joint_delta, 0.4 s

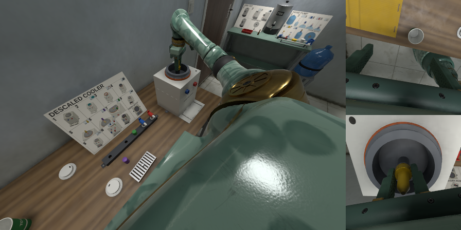R joints 46 60 -14 73 114 -144 -146, 445 -572 299, 0 0 -100, -25 97 0, 29. L joints 40 100 -33 130 130 -104 67, 301 415 347, 1 0 -100, 0 -100 0, 110. Torso joints 403. Base. Camera 90 -59 671, 36 -47 -80, -79 -61 0

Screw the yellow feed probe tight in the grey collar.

R525537423499508574850499 L500500500500500500499500 B500500500
